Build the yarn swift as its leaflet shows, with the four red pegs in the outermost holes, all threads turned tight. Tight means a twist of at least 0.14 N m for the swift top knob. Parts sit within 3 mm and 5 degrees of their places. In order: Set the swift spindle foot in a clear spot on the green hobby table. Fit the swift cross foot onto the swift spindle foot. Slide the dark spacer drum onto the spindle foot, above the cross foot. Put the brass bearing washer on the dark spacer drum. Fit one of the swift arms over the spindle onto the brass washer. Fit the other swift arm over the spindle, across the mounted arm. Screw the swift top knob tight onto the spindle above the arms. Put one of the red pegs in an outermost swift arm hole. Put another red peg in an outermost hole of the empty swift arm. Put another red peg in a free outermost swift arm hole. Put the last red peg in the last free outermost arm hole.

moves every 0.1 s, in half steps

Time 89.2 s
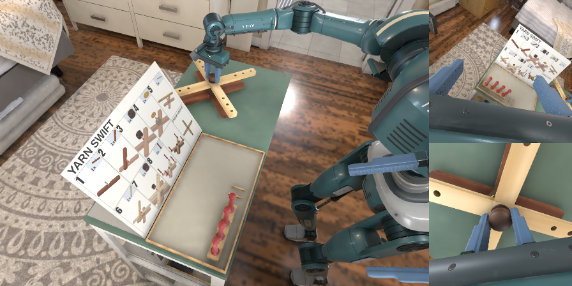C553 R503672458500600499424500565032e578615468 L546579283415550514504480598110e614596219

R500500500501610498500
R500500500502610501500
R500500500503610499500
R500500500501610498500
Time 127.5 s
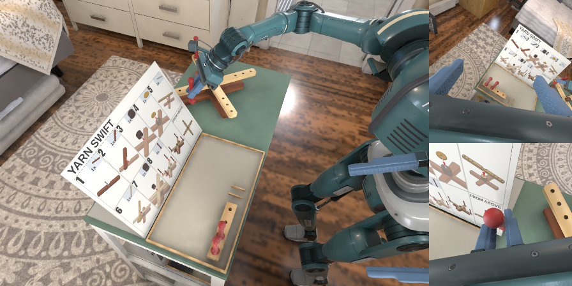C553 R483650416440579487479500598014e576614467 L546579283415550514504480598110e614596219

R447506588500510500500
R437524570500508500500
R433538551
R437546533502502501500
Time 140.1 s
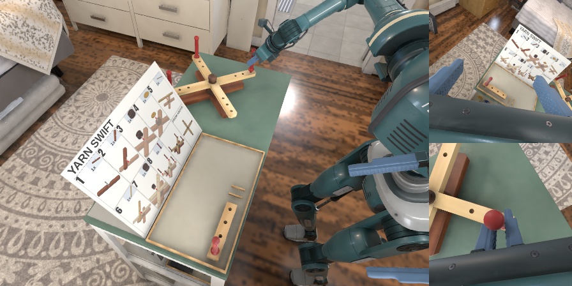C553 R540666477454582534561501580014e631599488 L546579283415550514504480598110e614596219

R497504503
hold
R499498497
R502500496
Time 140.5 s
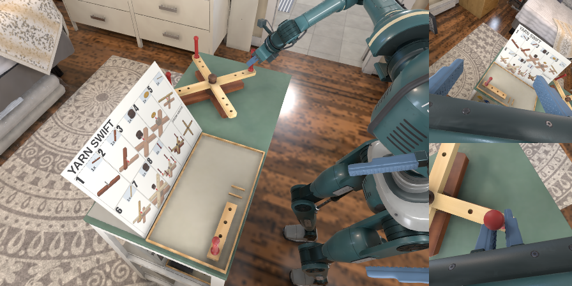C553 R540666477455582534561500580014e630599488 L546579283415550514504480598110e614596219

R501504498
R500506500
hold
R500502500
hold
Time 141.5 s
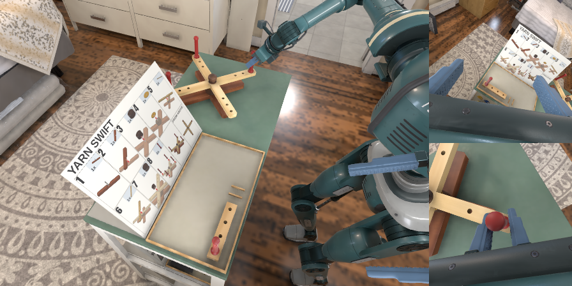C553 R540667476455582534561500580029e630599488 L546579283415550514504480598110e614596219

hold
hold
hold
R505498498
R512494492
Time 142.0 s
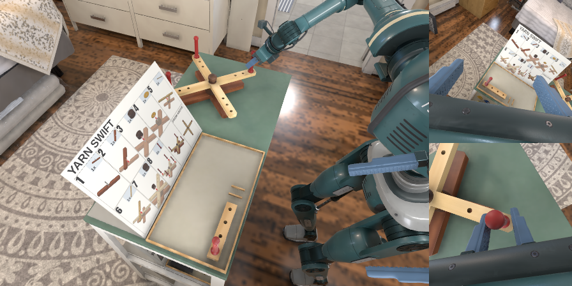C553 R541667476455582534561500580032e630599488 L546579283415550514504480598110e614596219

R520488480500498500500
R523482464500496500500
R511484441500490500500
R482494413500480500500
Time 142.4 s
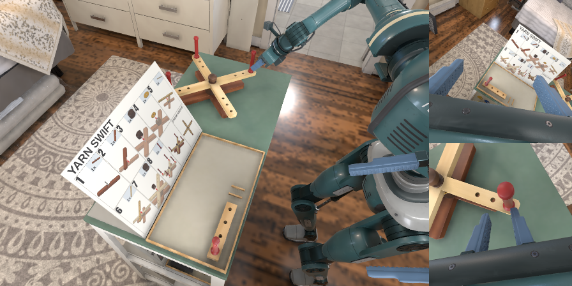C553 R544664466453582532556501583032e632598488 L546579283415550514504480598110e614596219

R460502394500472500500
R450506383500468500500
R446506381500468500500
R448506382500468500500
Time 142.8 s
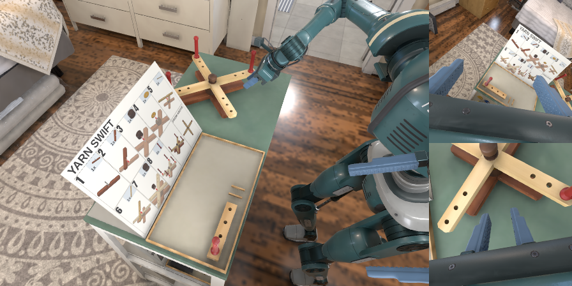C553 R533665442447582520536500593032e616610486 L546579283415550514504480598110e614596219

R448506382500466500500e407552469
R448506382499466502500
R448504382499468502500
R450506383498468499500
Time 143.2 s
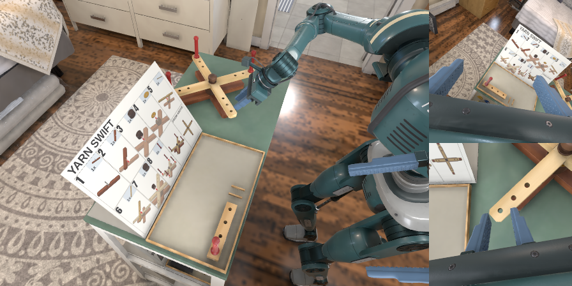C553 R522666416443582507512500599032e596621478 L546579283415550514504480598110e614596219

R450504383500468500500
R450506383499468502500e421524436
R451506379499466502500e425516433
R453504380497466501500
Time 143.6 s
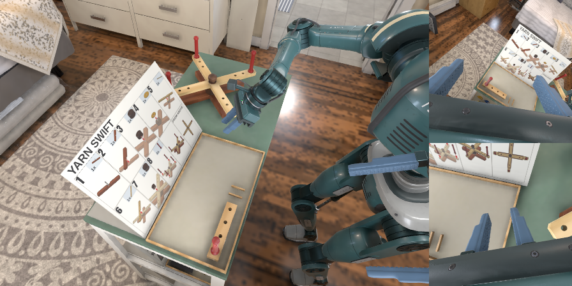C553 R512667391443582493488500599032e578627464 L546579283415550514504480598110e614596219

R457504382498468499500
R461506382500468500500
R470506381499470502500
R479508381499470502500
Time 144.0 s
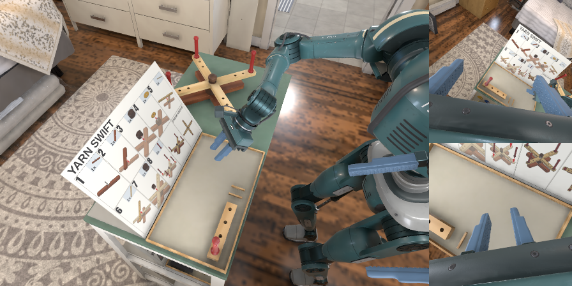C553 R504668365446582480465500594032e566630447 L546579283415550514504480598110e615596219

R486506382497470501500
R493508380497470501500e466498419
R500508379499470502500
R506508380500472500500
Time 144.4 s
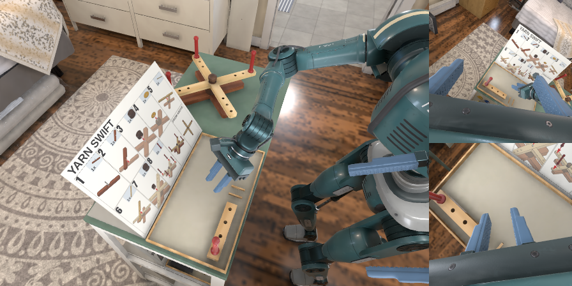C553 R503670339451582468445500584032e558630429 L546579283415550514504480598110e614596219

R515508379498472499500
R520508384497472501500
R524508394497476501500
R522508411500480500500
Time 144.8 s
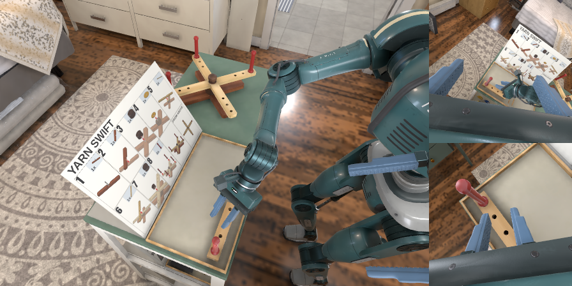C553 R508672315458581459430500572032e556630410 L546579283415550514504480598110e614596219

R519506434500486500500
R511502457498490499500
R506502476
hold
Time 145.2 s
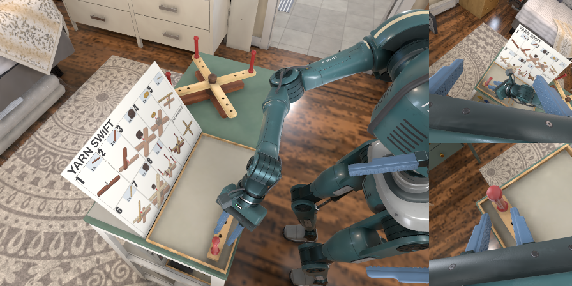C553 R510672306461581457426501567032e556629401 L546579283415550514504480598110e614596219

R501500498
hold
hold
R494506495
R485514489501500503500
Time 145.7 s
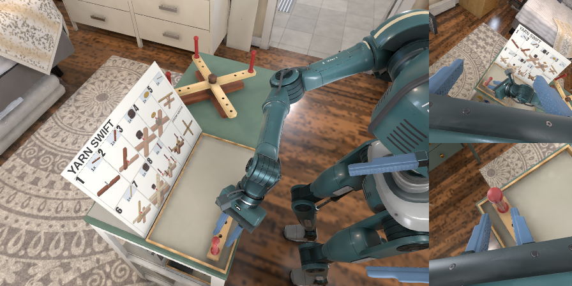C553 R509673305461581457426501567032e556629400 L546579283415550514504480598110e614596219

R478524481
R473526477
R477522479
R485516484500500500468
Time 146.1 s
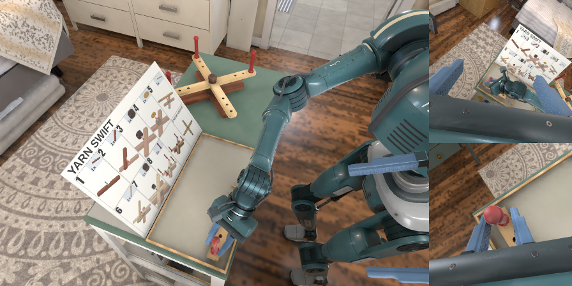C553 R504678301461581457426500567032e558630393 L546579283415550514504480598110e614596219

R493508492
hold
hold
hold
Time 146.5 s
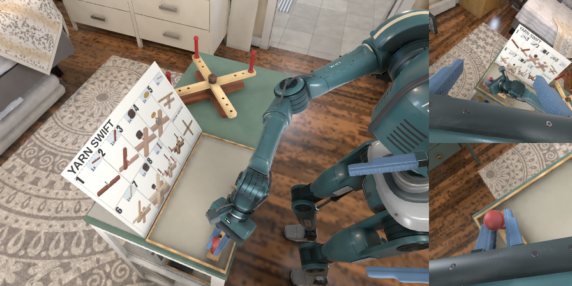C553 R504679300461581457426500567014e558630391 L546579283415550514504480598110e614596219

hold
R500498500
R500488500
R499476502
R502466514500502500500
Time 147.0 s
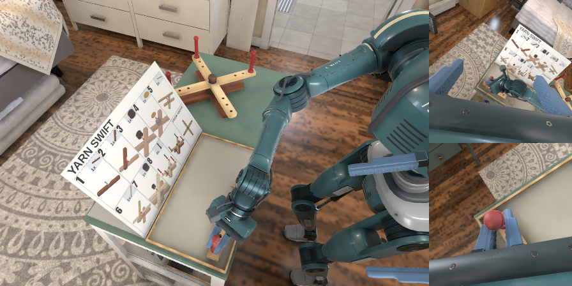C553 R504675301461581457426500567013e558629392 L546579283415550514504480598110e614596219

R505464533500504500500
R511470569500506500500
R515480599500510500500
R519486618500512500500
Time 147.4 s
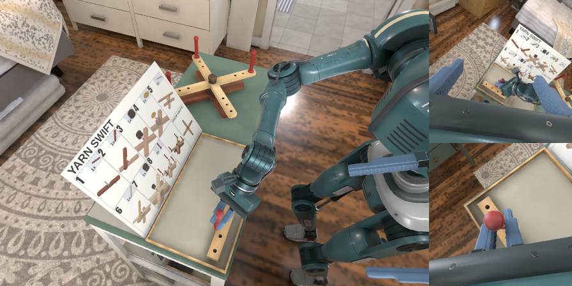C553 R506669317457581459430500572014e555628407 L546579283415550514504480598110e614596219

R522490626501512498500
R523490629501514498500
R522490631501514498500
R521490628501514498500
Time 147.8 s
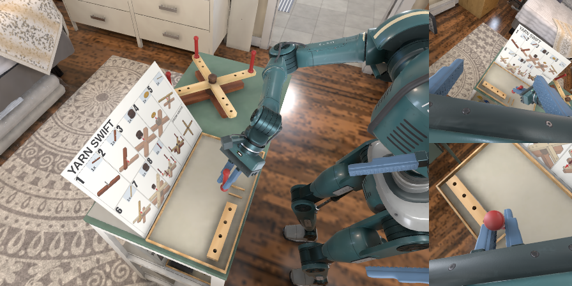C553 R511667345454581464438500578014e559629433 L546579283415550514504480598110e614596219

R521490628501512498500
R521490628500512500500e553482607
R523490629500514500500
R523490629501514498500
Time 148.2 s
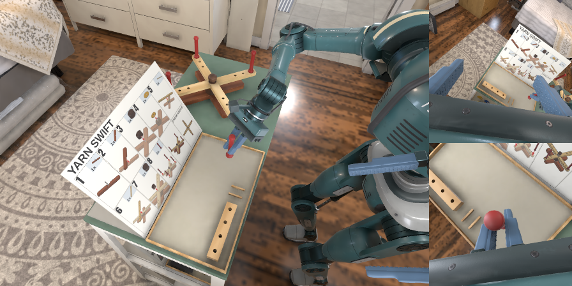C553 R515664372450581468446500584014e570626456 L546579283415550514504480598110e614596219

R522490631501514498500
R522490626501512498500
R521490624500512500500
R518490607500512500500
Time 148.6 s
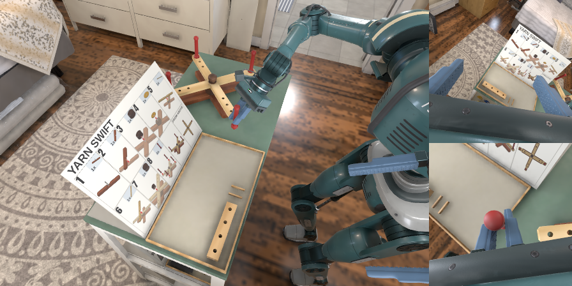C553 R520662399447581473454500589014e589621474 L546579283415550514504480598110e614596219

R513492587500510500500e564464542
R510496561501506498500
R506498536
R502498516500502500500
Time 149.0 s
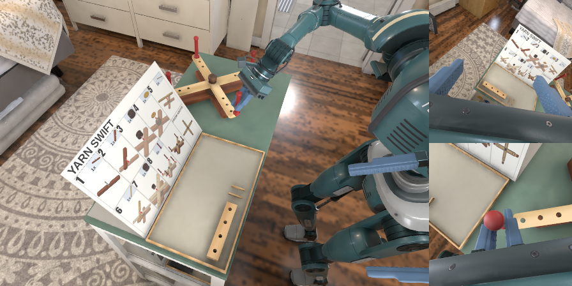C553 R522661410447581475457500590014e599615481 L546579283415550514504480598110e614596219

hold
R500500500
hold
R499500502
R496502509
R491504520
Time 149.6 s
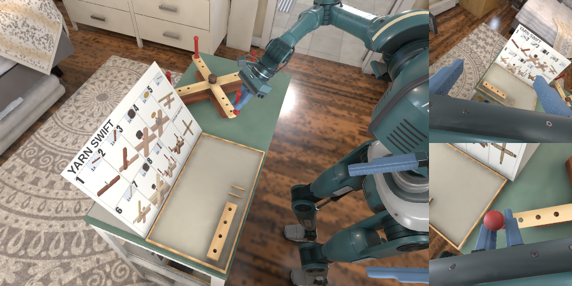C553 R521661411447581475458500591014e600615481 L546579283415550514504480598110e614596219

R487506529
R485506533
R488510526
R493516516
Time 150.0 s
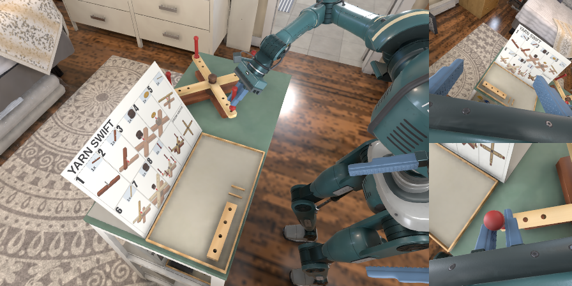C553 R518662417447581475458500591014e602614482 L546579283415550514504480598110e614596219

R497520507
R499520502
R500520500
R501518498
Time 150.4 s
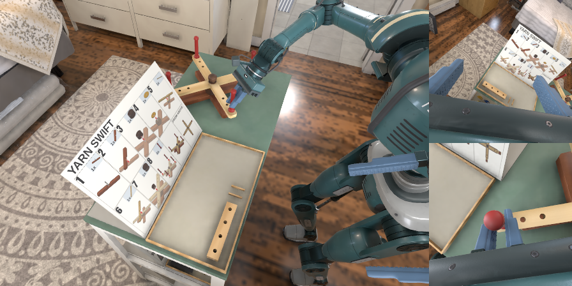C553 R518667418447581475458500591014e603615482 L546579283415550514504480598110e614596219

hold
R500502500
R500500500
hold
R500500500500500500518
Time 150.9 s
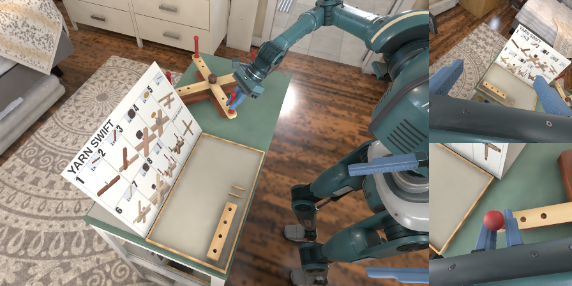C553 R518668418447581475458500591014e603616482 L546579283415550514504480598110e614596219

hold
hold
hold
R502500501
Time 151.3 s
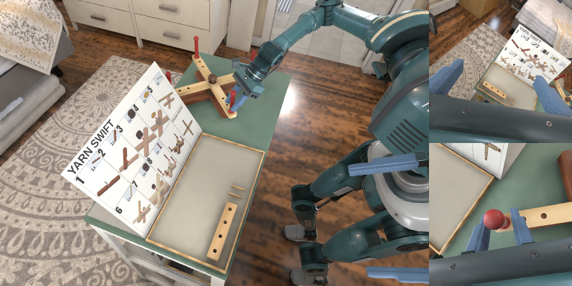C553 R518668418447581475458500591032e603616482 L546579283415550514504480598110e614596219

R509494504
R520488509
R530474520
R534458531500502500500
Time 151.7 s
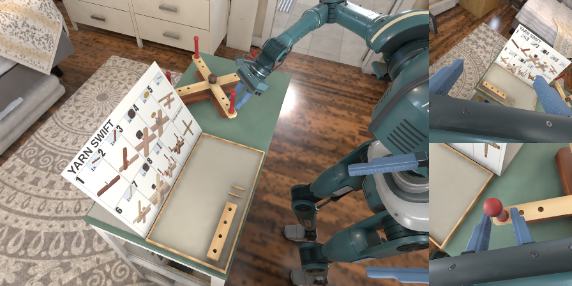C553 R522665420447581475458500591032e607613484 L546579283415550514504480598110e614596219

R526428545500506500500
R515406555500508500500
R505390562500510500500
R503392561501510498500
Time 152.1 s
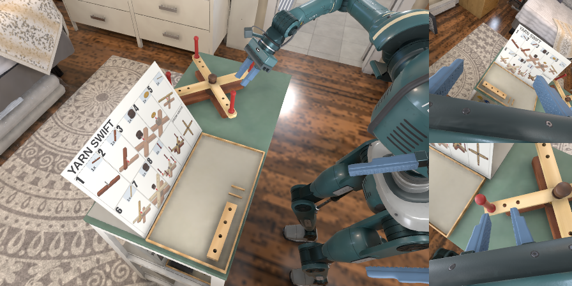C553 R526646431445581479463499593032e617604487 L546579283415550514504480598110e614596219

R502406554499508497500
R501424542500506500500
R502446529500506500500
R501468518
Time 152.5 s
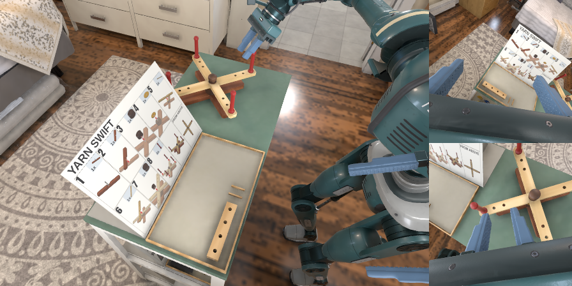C553 R527630441445581481468500595032e621601488 L546579283415550514504480598110e614596219

R500486509
hold
hold
hold
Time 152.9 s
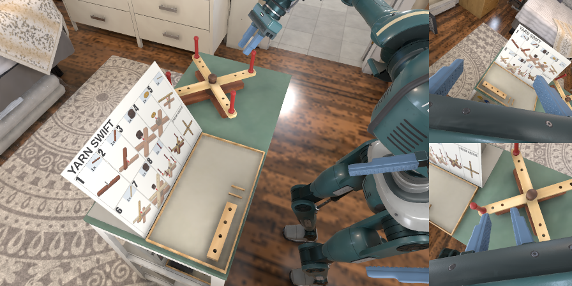C553 R527628442445581481468500595032e621601488 L546579283415550514504480598110e614596219

R498512495
R498526486
R498548471501500498500
R498566460502498496500
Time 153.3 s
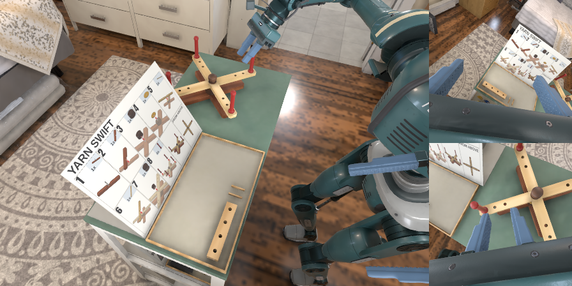C553 R526635437445582482468500595032e620602488 L546579283415550514504480598110e614596219

R498588446502496496500
R497600439502498496500e456528491
R499598440502498496500e453530488
R500576452502498496500
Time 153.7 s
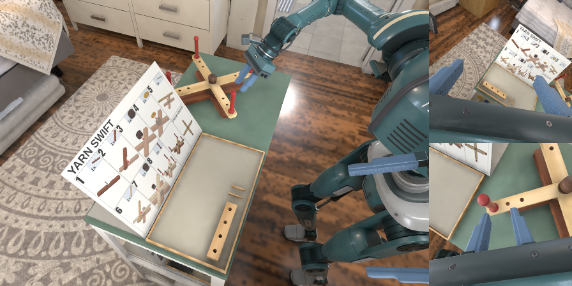C553 R526655425448584482466499594032e611607486 L546579283415551514504480598110e614596219

R502556466
R500534480
R500516491
hold
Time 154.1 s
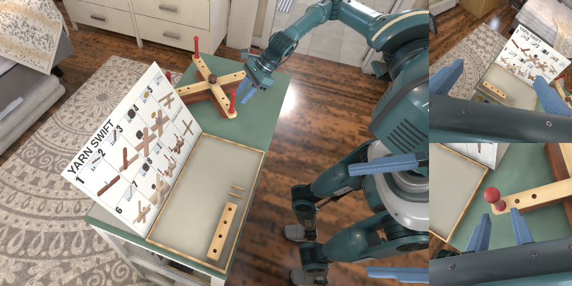C553 R526662421449584482466500594032e607611484 L546579283415550514504480598110e614596219

hold
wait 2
R492504499501498498500
R483512494
R474522488
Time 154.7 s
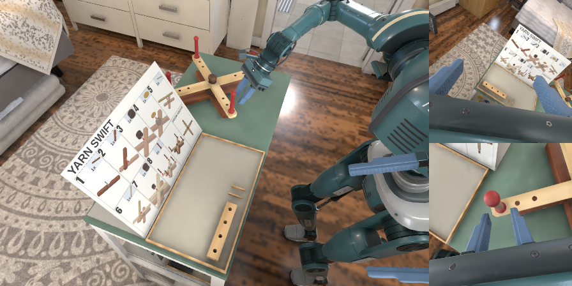C553 R524663421450585482465500594032e605612484 L546579283415550514504480598110e614596219

R469528486
R472522489
R481514494
R491508496
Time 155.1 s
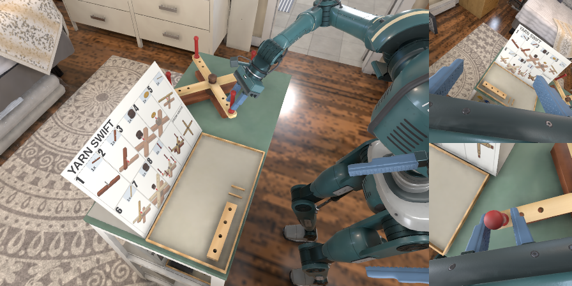C553 R518667419450585482465500594032e600616481 L546579283415550514504480598110e614596219

hold
hold
R499500502500500500468
hold
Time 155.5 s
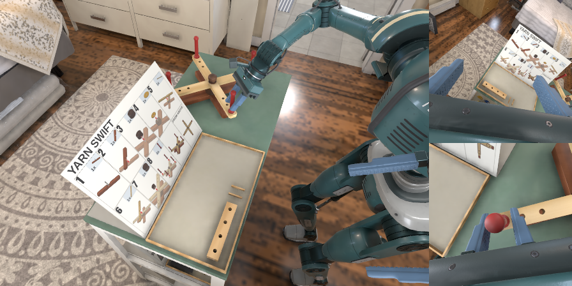C553 R518668418450585482465500594027e600616481 L546579283415550514504480598110e614596219

R500500500
hold
hold
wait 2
R504500502
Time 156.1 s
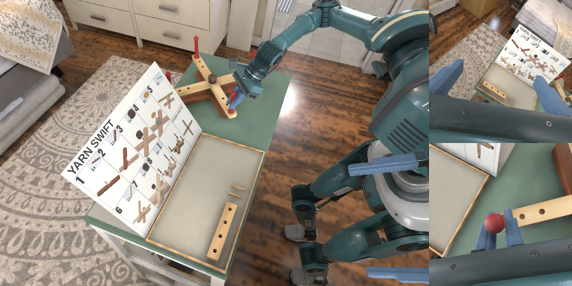C553 R518668418450585482465500594014e600616481 L546579283415550514504480598110e614596219

R505500502
R505500502
hold
R500500500
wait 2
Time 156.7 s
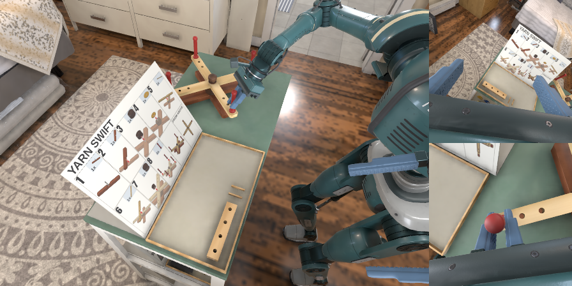C553 R519668419450585482465500594014e600616481 L546579283415550514504480598110e614596219

hold
R502500501
hold
R504500502
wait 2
R498500499
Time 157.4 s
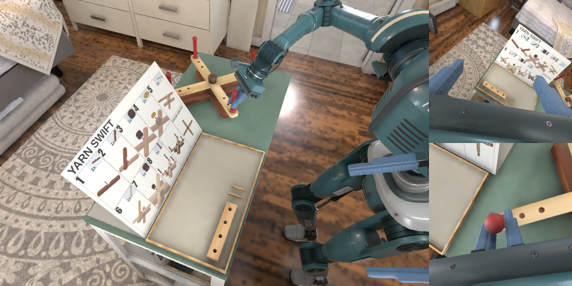C553 R519668419450584482465500594014e601616481 L546579283415550514504480598110e614596219

R496500498
R495500498
hold
R498500499
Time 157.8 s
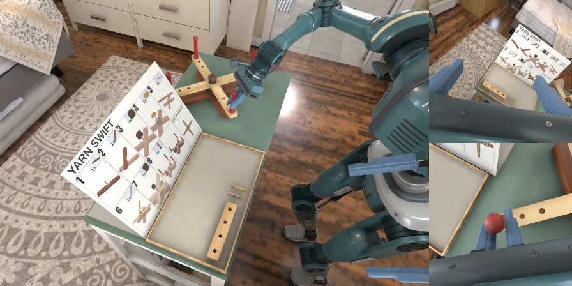C553 R519668419450585482465500594014e600616481 L546579283415550514504480598110e614596219

hold
hold
R500500500500500500518
hold
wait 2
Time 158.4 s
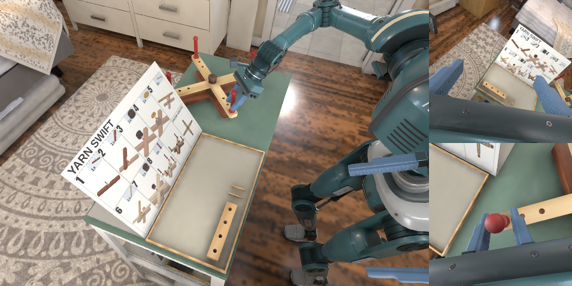C553 R518668419450585482465500594032e600616481 L546579283415550514504480598110e614596219

hold
hold
R505498502
R515492507
R526480512
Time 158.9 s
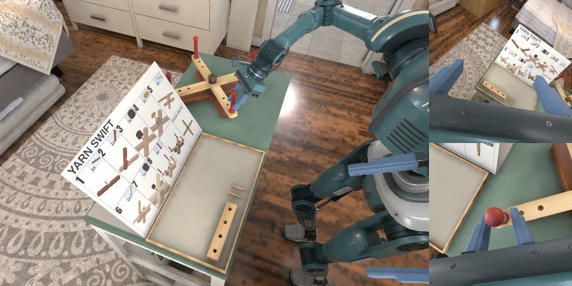C553 R521666420450585482465500594032e602615482 L546579283415550514504480598110e614596219

R536466523
R533442535500504500500
R519416550500508500500
R508398561498510499500
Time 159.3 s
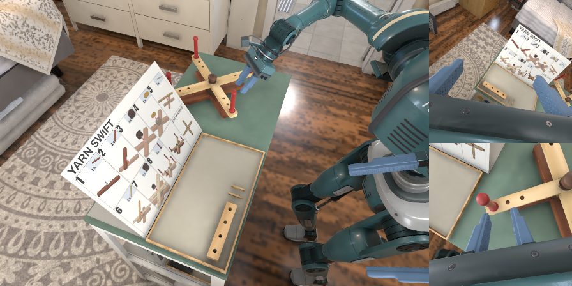C553 R526652428449584484469500595032e611608486 L546579283415550514504480598110e614596219

R504392563499510497500
R502398558501510498500
R501412551500508500500
R501436538500506500500
